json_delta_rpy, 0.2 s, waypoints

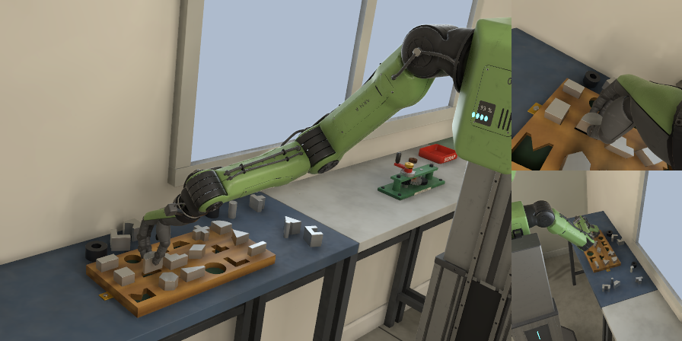R 425 -543 66, 16 -2 -99, -1 -100 2, 17, tips 15 30 124, 23 62 125, 6 62 125, -11 43 56. Camera 1190 453 786, -68 -64 -37, -71 69 12

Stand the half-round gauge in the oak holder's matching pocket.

{"arm": {"position": {"x": 0.1, "y": -0.1, "z": -8.2}, "rotation": {"roll": 0.4, "pitch": -0.3, "yaw": 0.0}, "grip": 0.03, "thumb": {"thumb_x": 3.1, "thumb_y": 27.7, "thumb_z": -11.0}, "index": {"index_x": -2.0, "index_y": -14.8, "index_z": -5.8}, "middle": {"middle_x": 0.0, "middle_y": -12.3, "middle_z": -5.6}, "ring": {"ring_x": 0.5, "ring_y": -0.6, "ring_z": 0.4}}}
